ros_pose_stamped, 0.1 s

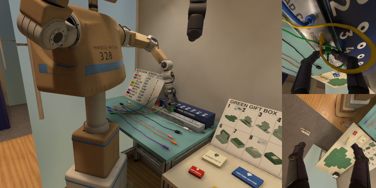R 417 -398 1372, 0 0 -100, 0 100 0, 126, tips 0 -74 146, 0 74 147. L 343 448 915, 22 -19 -96, 81 58 7, 11, tips 0 11 145, 0 -16 147. Base. Camera 413 -678 1352, -25 92 -29, 96 27 3
right_pose: {position: {x: 0.4169, y: -0.3983, z: 1.3719}, orientation: {x: 0.000, y: -1.000, z: -0.001, w: 0.001}}
right_gripper: {position: 0.1261}
right_thumb: {thumb_x: 0.0000, thumb_y: -0.0744, thumb_z: 0.1461}
right_index: {index_x: 0.0000, index_y: 0.0736, index_z: 0.1467}
left_pose: {position: {x: 0.3428, y: 0.4485, z: 0.9154}, orientation: {x: 0.459, y: 0.876, z: -0.034, w: 0.145}}
left_gripper: {position: 0.0106}
left_thumb: {thumb_x: 0.0000, thumb_y: 0.0112, thumb_z: 0.1452}
left_index: {index_x: 0.0000, index_y: -0.0160, index_z: 0.1471}
base: {forward: 0.0000, left: 0.0000, turn_left: 0.000}

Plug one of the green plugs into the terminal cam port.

right_pose: {position: {x: 0.4174, y: -0.3986, z: 1.3718}, orientation: {x: 0.000, y: -1.000, z: -0.001, w: 0.002}}
left_pose: {position: {x: 0.3421, y: 0.4497, z: 0.9087}, orientation: {x: 0.459, y: 0.876, z: -0.033, w: 0.144}}
left_gripper: {position: 0.0000}
left_thumb: {thumb_x: 0.0000, thumb_y: -0.0183, thumb_z: 0.1274}
left_index: {index_x: 0.0000, index_y: 0.0294, index_z: 0.1162}
